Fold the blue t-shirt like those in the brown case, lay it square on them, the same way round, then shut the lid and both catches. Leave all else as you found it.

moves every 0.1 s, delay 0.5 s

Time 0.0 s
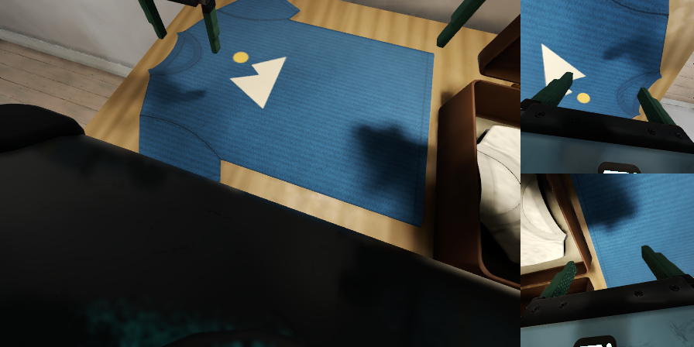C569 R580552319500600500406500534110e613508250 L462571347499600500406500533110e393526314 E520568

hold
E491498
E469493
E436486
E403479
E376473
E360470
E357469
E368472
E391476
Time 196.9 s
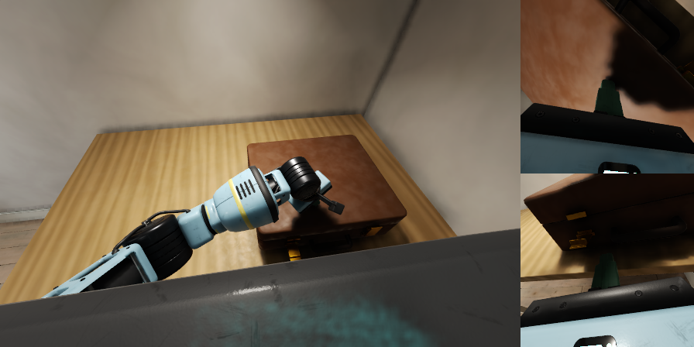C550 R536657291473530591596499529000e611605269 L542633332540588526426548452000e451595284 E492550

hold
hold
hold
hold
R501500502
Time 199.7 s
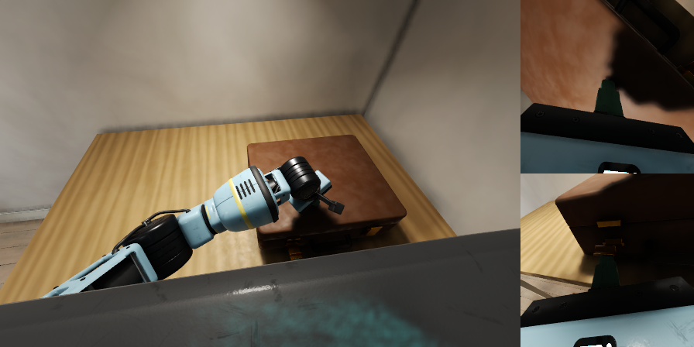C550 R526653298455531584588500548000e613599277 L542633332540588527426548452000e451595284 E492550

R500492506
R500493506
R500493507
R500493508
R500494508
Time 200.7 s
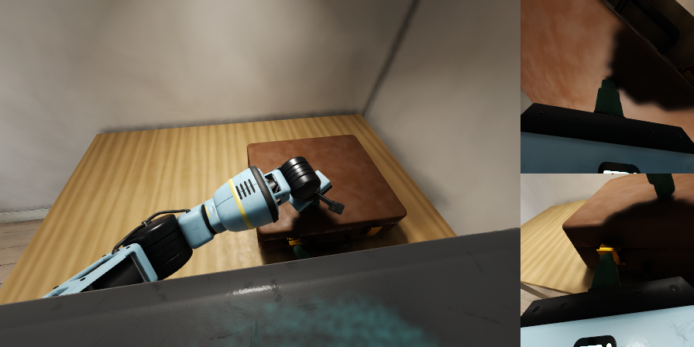C550 R525644303455531584588500548000e615594280 L542633332540588527426548452000e451595284 E492550

hold
R500500503
R500500505
R500500506
R500500507
R500500508
R499500509
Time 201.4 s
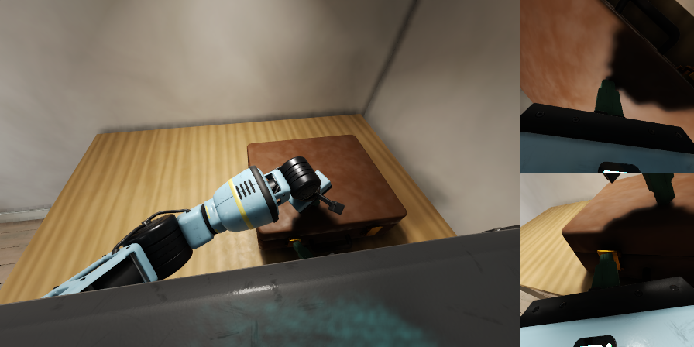C550 R525643305455531584588500548000e616593280 L542633332540588527426548452000e451595284 E492550

R499499510
R500499510
R500499512
R499500514
hold
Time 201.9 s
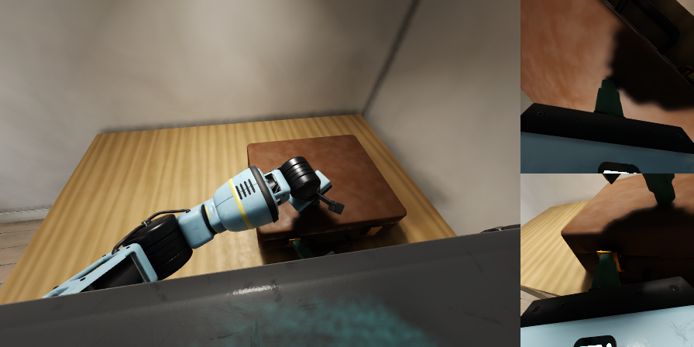C550 R524643306454531583588500548000e616592281 L542633333540588527426548452000e451595285 E492550

hold
R501499510
R502499506
R503501499
R504502491e500502498
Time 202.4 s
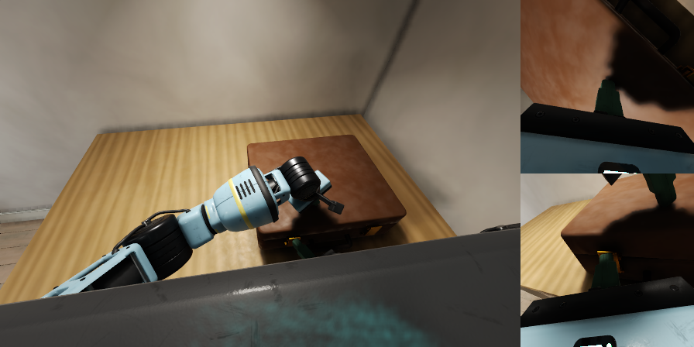C550 R524643307454532583587501548000e616592281 L542633333540588527426548452000e451595285 E492550

R507504486
R508503484
R511504485
R513505486
R515506487
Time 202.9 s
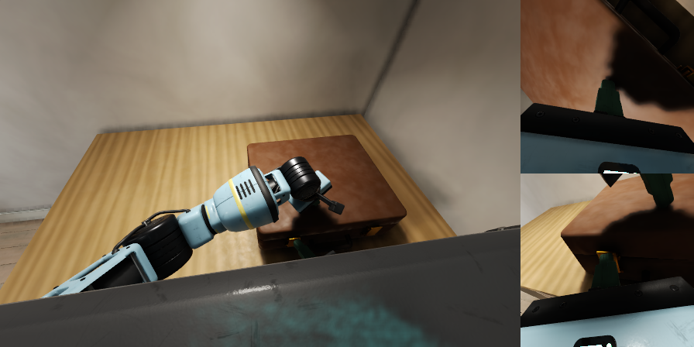C550 R525643304455531584588500548000e616592280 L542633332540588527427548452000e451595284 E492550

R516506488
R518507490
R519508491
R520509493
R520508495e508492496
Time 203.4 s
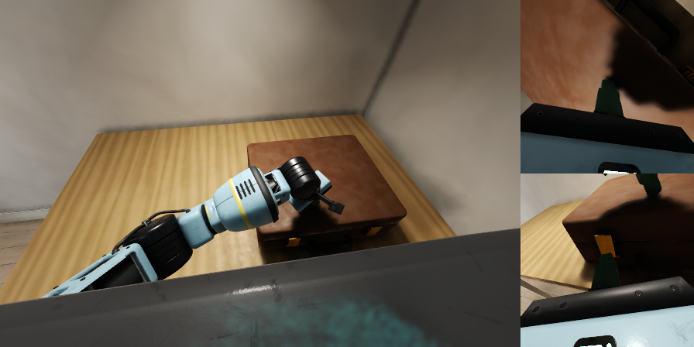C550 R531645296455531584588500548000e620592275 L542633332540588527426548452000e451595284 E492550

R516507497
R511505499
R506503500
R503501500
hold
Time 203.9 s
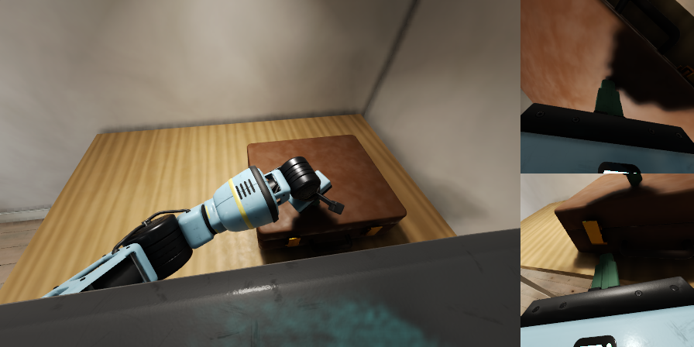C550 R542649291455531584588500548000e625589271 L542633332540588527426548452000e451595284 E492550

hold
R502501501500500500510 L499504499499500501510
R504501500500500500509e504498495 L499495499499500501509
R506501499 L494485497e495493506
R506501497500500500509 L492472496499500501510e493489509
R507501497 L491471497499501501500
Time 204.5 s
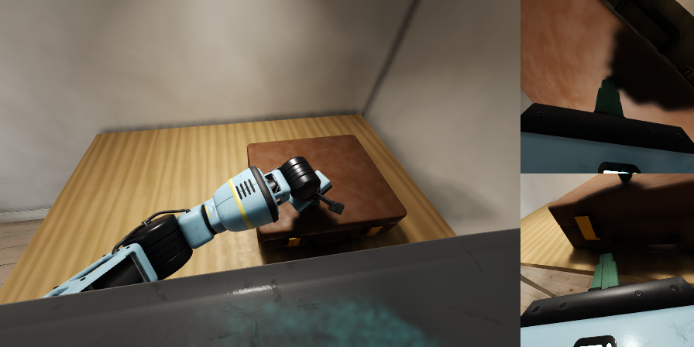C550 R545650291455531584588500548000e626588270 L542633332540588527426548452000e451595284 E492550

R509502497500500500518 L490478498498502502521
R509502498 L486483497498503503500
R508501498500500500512 L482485497498503504532
R508501497 L479487497498504505500
R508502497499500500511 L476487496498504504533
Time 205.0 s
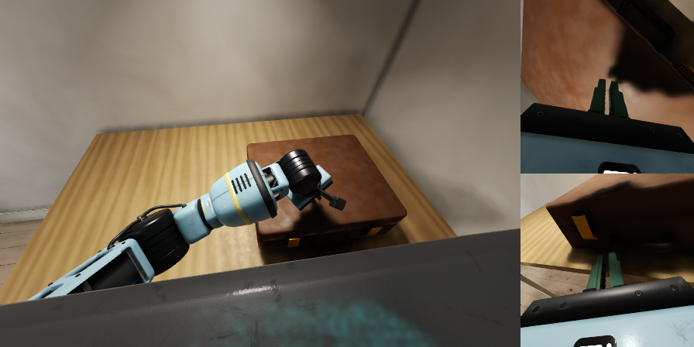C550 R547650290455531584588500548017e628586268 L540624331539588526426547452008e449591287 E492550

R508502498 L473488496497504504500
R508501498500500500511 L470489496497504504516
R508501498 L467490495498504505500e476494504
R508501498500500500512 L463491495498504505511e473494503
R508501498 L460492495498504504500e471496500
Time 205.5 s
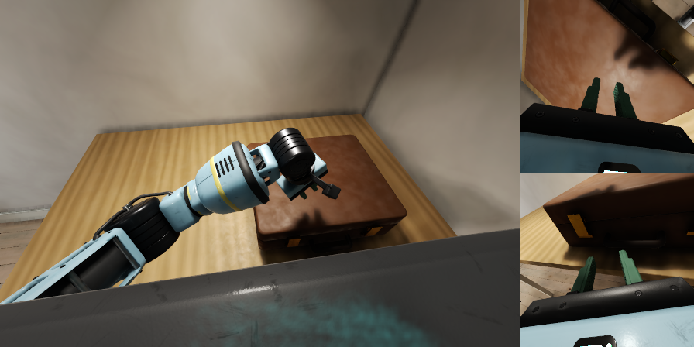C550 R552651288455531584588500548051e630584266 L529614329534592520420540455046e442587290 E492550

R508501499500500500511 L458493495497503504511e469497497
R507501499 L455494495497504504500
R507501499500500500511 L452495495498504505512e462492495
R507501499 L448496495498504505500e454484495
R507501499500500500510 L446496495497504504509e451480493
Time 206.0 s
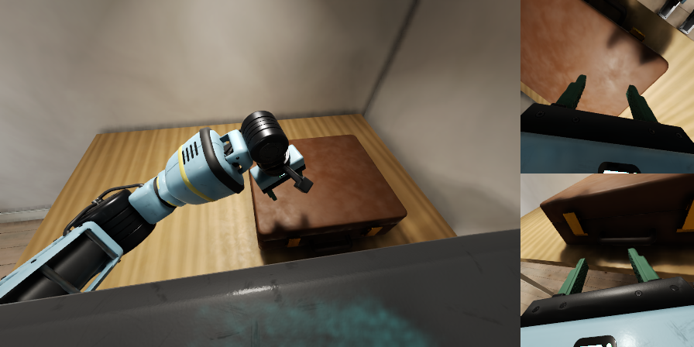C550 R556651287454531584588500548074e632581264 L512609327528595515414532460073e428585291 E492550

R507501499 L446498495497503504500e455486487
R506500499500500500504 L450499495498503504505
R505500500 L460499496498503503500
R503501500 L471500497
L485500499
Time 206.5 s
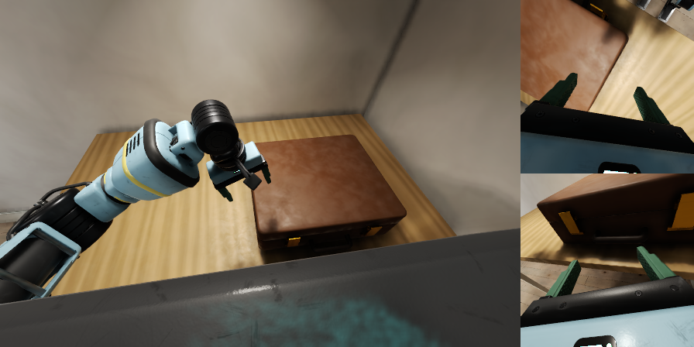C550 R560652287454531584588500548102e633579263 L485605324521597510409523465103e406579288 E492550

L496501500500500501500
hold
hold
hold
hold
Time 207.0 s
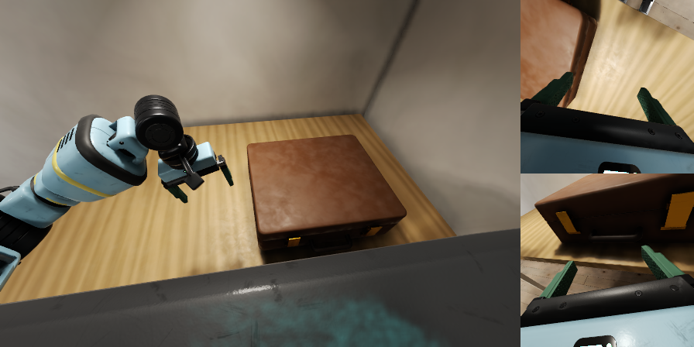C550 R563652287454531584588500548110e634578263 L464605322517598506407518469110e392576281 E492550

R500500499
R499500499
R499500499
hold
hold
hold
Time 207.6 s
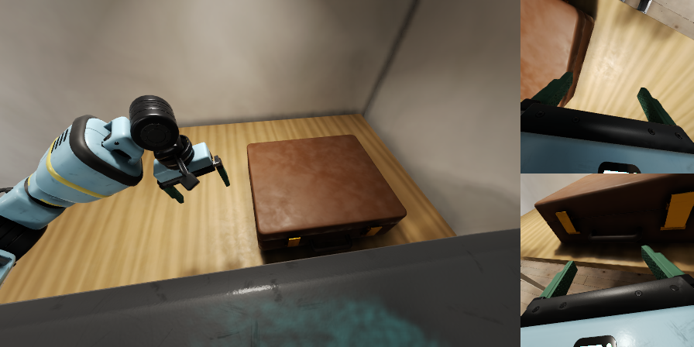C550 R563652287454531584588500548110e634578263 L464605322516598506407517469110e392576281 E492550

hold
hold
hold
hold
hold
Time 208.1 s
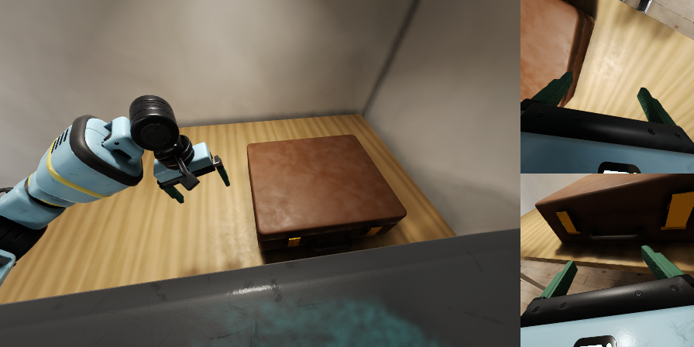C550 R562652287454531584588500548110e634578263 L464605322516598506407517469110e392576281 E492550

hold
hold
hold
hold
hold
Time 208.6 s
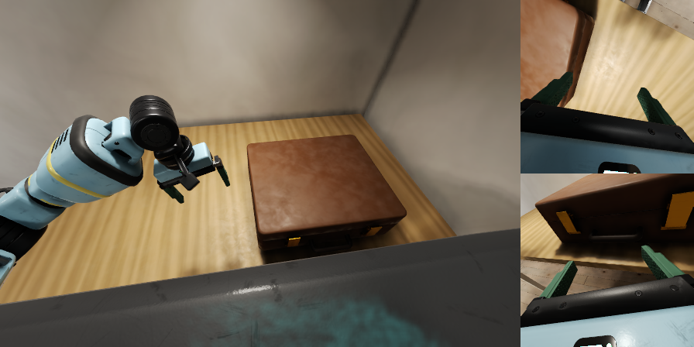C550 R562652287454531584588500548110e634578263 L464605322516598506407517469110e392576281 E492550

done
